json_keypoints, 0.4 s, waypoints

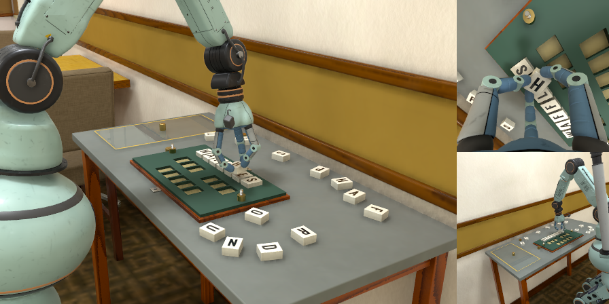R 377 -164 62, -1 -20 -98, -16 97 -20, 27, tips 0 -12 140, 25 7 145, -25 6 145. Base. Camera -435 -941 498, 66 67 -34, 71 -71 0
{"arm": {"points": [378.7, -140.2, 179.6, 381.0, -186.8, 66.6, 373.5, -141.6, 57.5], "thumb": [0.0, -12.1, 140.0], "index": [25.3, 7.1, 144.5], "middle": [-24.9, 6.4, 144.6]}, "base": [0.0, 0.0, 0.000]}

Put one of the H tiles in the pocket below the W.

{"arm": {"points": [388.9, -0.3, 177.5, 376.4, -32.3, 61.5, 379.8, -1.1, 56.8], "thumb": [0.0, 2.1, 131.6], "index": [-15.7, -5.8, 116.6], "middle": [16.2, -6.5, 116.7]}, "base": [0.0, 0.1, 0.000]}
